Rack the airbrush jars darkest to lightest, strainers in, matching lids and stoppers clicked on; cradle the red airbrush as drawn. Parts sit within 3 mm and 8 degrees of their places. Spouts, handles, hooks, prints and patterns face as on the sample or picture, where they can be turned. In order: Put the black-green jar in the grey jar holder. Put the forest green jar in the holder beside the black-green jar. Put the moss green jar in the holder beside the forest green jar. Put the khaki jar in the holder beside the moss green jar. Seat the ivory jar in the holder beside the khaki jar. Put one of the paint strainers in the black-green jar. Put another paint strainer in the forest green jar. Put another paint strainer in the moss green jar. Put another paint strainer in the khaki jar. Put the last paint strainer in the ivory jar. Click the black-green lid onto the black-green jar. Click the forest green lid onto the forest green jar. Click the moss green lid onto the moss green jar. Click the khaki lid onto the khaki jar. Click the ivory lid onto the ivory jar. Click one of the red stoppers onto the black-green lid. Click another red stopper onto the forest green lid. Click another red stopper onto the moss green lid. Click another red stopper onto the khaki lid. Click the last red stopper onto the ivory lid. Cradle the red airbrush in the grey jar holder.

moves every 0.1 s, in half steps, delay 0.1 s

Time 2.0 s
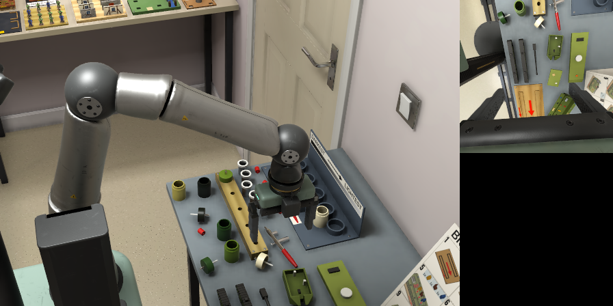C539 R524742475500600500596500530110e439654476

hold
B505500500
B516500500
B531500500
B544500500
B552500500
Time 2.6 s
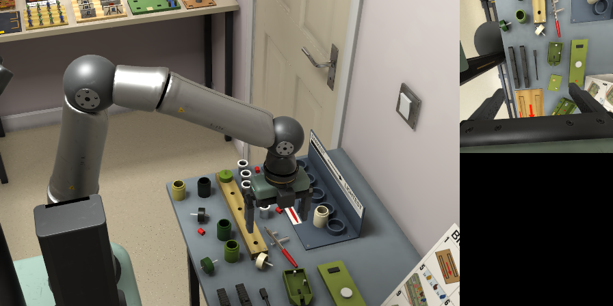C539 R522742484500600500596500530110e437654482

B555500500
B552500500
B543500500
B530500500
B515500500
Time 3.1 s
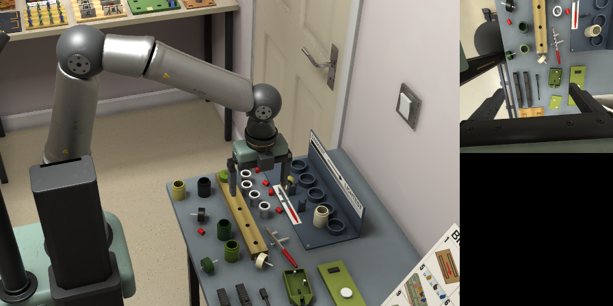C539 R513742511500600500595500530110e428654509

hold
hold
hold
hold
hold
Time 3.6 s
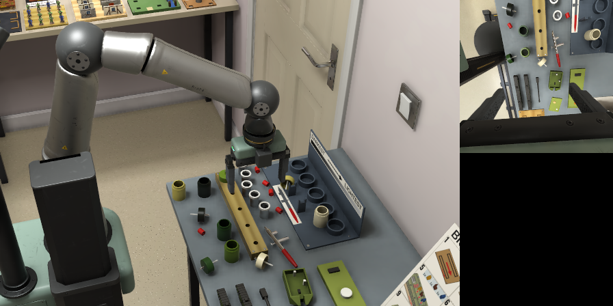C539 R513742512500600500596500530110e427654513

R495500507500508500500
R493500514500518500500
R487500525500532500500
R481500536500546500500
R477498541500552500500
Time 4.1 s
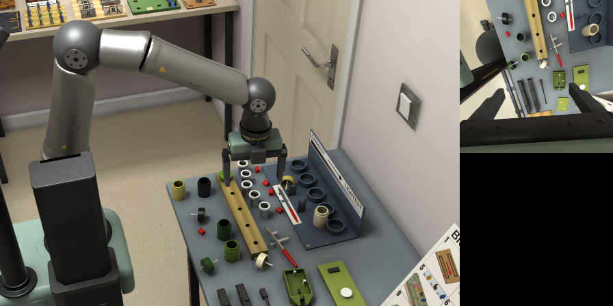C539 R511742516500600500599500511110e426654514

R477500541500552500500
R479500542500552500500
R477500543500552500500
R477500543500552500500
R477500543500554500500
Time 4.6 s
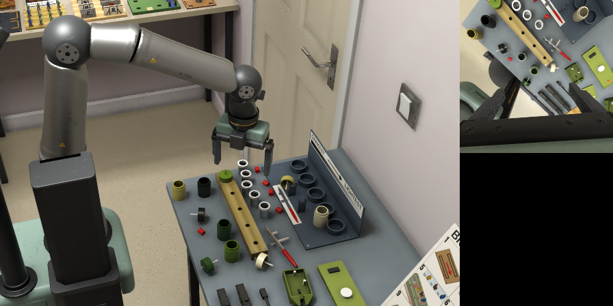C539 R504742528500600500592500461110e420653517

R479500542502554501500
R479500542502552501500
R477500541500552500500
R477500541500554500500
R479500542500552500500
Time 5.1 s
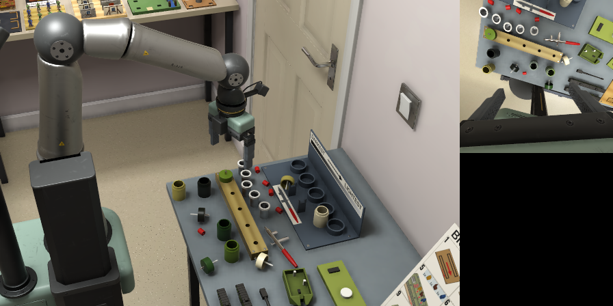C539 R498742540500600500561500421110e416652518

R480500540502548501500
R484500528502538501500
R490500518500524500500
R497500509500510500500
hold
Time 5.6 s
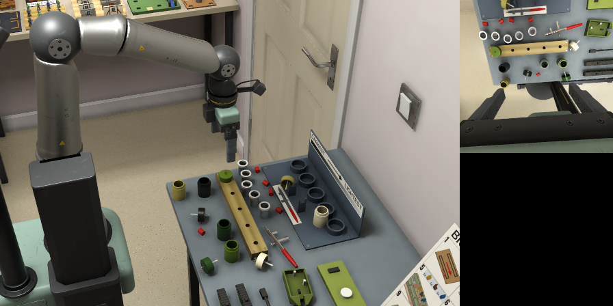C539 R494742548500600500530500405110e414652519

hold
hold
hold
R501500498
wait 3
R498510506
